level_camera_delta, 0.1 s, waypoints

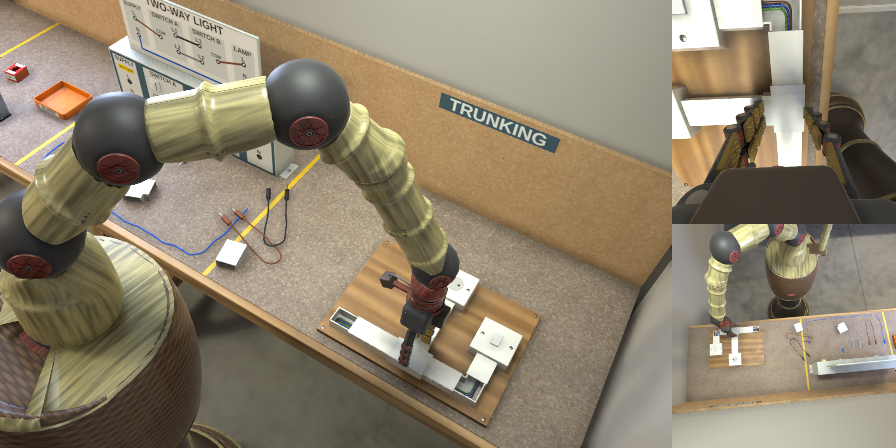R 192 1110 632, -1 100 0, -54 0 -84, 59. Base. Camera 1176, 2 76 65, 100 -3 0

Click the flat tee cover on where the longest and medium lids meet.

R500501499500500500485 B500499500
